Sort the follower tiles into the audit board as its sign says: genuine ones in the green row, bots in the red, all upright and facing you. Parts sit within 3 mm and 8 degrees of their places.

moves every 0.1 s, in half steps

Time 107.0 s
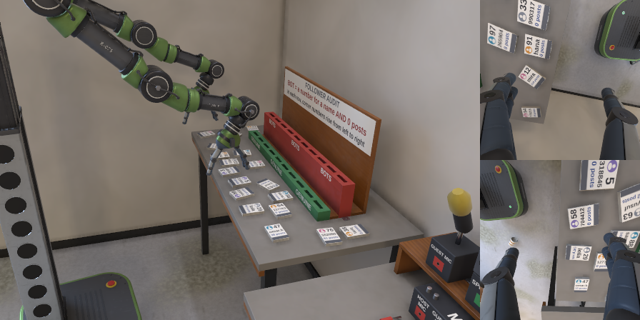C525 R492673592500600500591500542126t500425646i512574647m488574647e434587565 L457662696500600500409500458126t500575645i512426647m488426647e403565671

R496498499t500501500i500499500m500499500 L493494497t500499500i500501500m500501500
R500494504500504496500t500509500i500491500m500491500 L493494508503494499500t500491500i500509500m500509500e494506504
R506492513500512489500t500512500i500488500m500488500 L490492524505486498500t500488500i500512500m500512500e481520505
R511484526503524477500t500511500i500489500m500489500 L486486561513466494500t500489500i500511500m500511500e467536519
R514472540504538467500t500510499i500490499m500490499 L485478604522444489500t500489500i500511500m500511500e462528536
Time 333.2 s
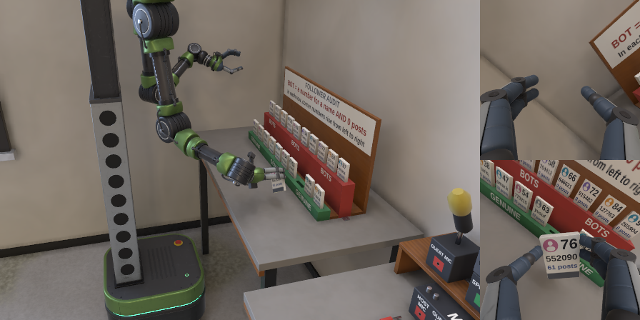C525 R538680594579526556561451437053t500466645i512536647m488536647e441639607 L500615789598494520517574435065t500542645i512459647m488459647e399640723

R573492573582554500500
R588496577581552499500
R598506571570544501500
R598512561553534501500
R578516544533522500500
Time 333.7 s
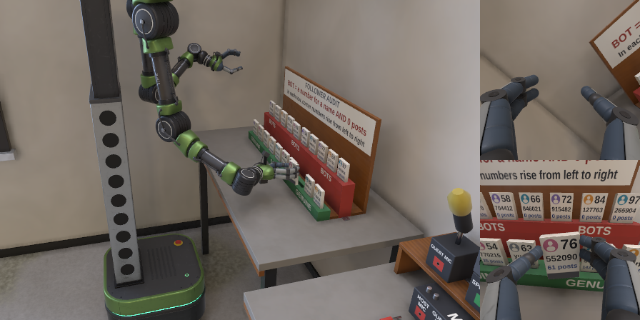C525 R555679607594502534534493406053t500466645i512536647m488536647e441639610 L500615789598494520517574435065t500542645i512459647m488459647e399640723

R551514527
R525510514
hold
R501500502500500500500
hold
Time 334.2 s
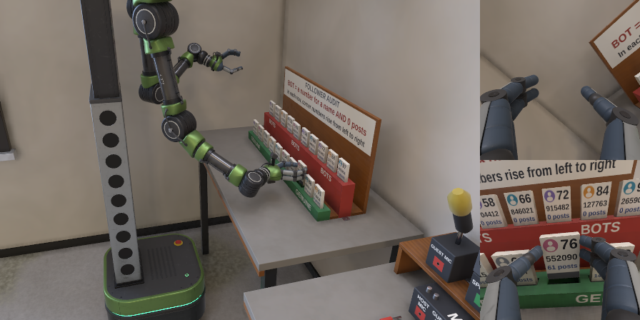C525 R562681611596500529529500404053t500466645i512536647m488536647e446638609 L500615789598494520517574435065t500542645i512459647m488459647e399640723

hold
R500506502500502502500
R499516504500504502500
R497524503
R497528503
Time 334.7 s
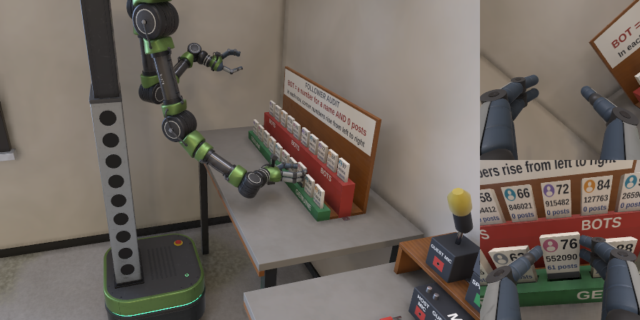C525 R562684611596501528528500404053t500466645i512536647m488536647e446638609 L500615789598494520517574435065t500542645i512459647m488459647e399640723

R498526501
R498524500
R498516500
hold
hold
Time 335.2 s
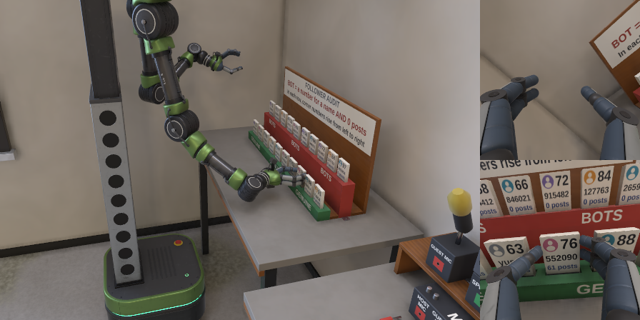C525 R562687611596501528528500404053t500466645i512536647m488536647e449637608 L499615789598494520517574435065t500542645i512459647m488459647e399640723

hold
hold
Rt500511498i500490498m500490498
R498506500t500504500i500497500m500497500
Rt500499500i500501500m500501500
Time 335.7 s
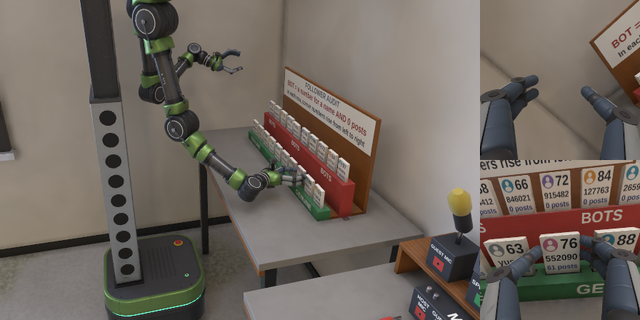C525 R562688611596501528528500404054t500465645i512536647m488536647e449637608 L500615789598494520517574435065t500542645i512459647m488459647e399640723

R496504499t500498500i500502500m500502500
R483498496t500497500i500503500m500503500
R464490489t500496500i500504500m500504500
R427482472t500495500
R392476455i500502500m500502500
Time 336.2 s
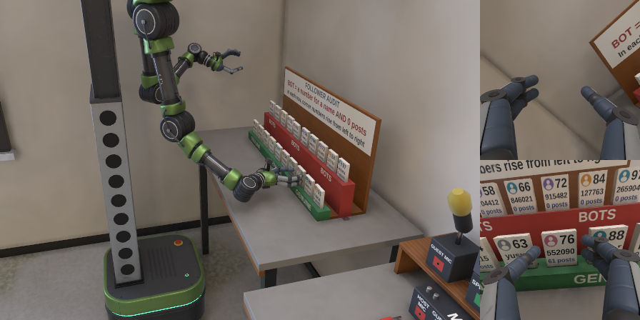C525 R555687608596501528528500404063t500460645i512541647m488541647e444638609 L500615789598494520517574435065t500542645i512459647m488459647e399640723

R369470439
R363464429
R372462427
R389464434
R420474449
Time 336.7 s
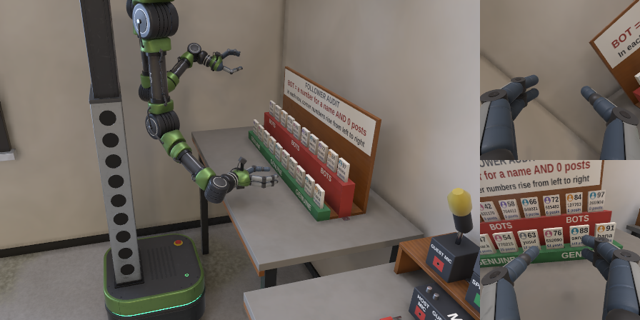C525 R530680595596501528528500404065t500459645i512541647m488541647e429640617 L500615789598494520517574435065t500542645i512459647m488459647e399640723

R448482467
R471490483
hold
hold
hold
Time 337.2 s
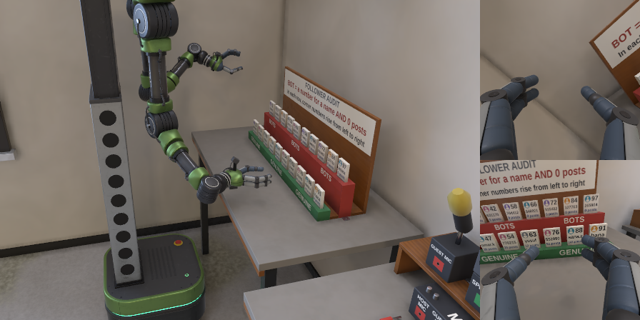C525 R526679592596501528528500404065t500459645i512541647m488541647e428640619 L500615789598494520517574435065t500542645i512459647m488459647e399640723

hold
hold
hold
R502496515t500508501i500492500m500492500
R507492537t500512501i500488500m500488500
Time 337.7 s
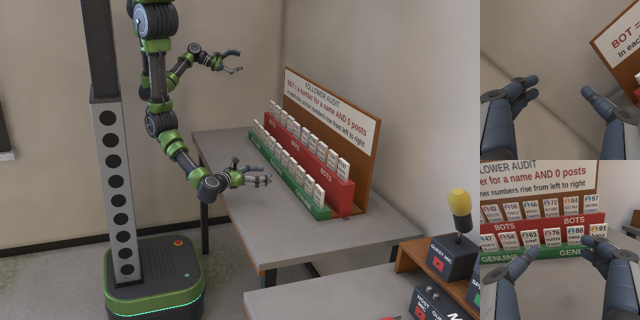C525 R526678593596501528528500404059t500462646i512538647m488538647e428640619 L500615789598494520517574435065t500542645i512459647m488459647e399640723

R517482580t500512500i500488500m500488500
R526474620500500498500t500512500i500488500m500488500
R531468650t500511500i500488500m500488500
R532466662t500506499i500496499m500496499
R533464667t500503500i500497500m500497500
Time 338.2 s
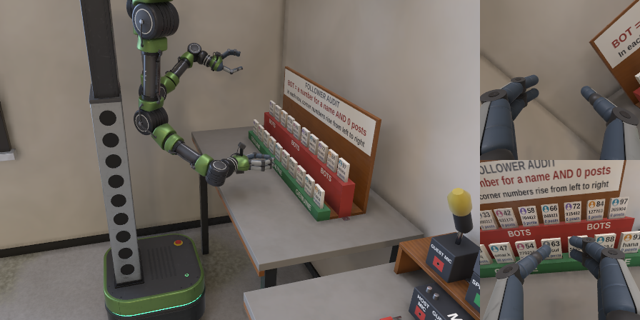C525 R532673618596501528528500404028t500478645i512523646m488523646e417638625 L500615789598494520517574435065t500542645i512459647m488459647e399640723

R535464667500498498500t500505499i500497499m500497499
R539464668t500512497i500490498m500490498
R543466667t500501500i500499500m500499500
R550466667t500506498i500495499m500495499
R557468662t500495502i500502501m500502501
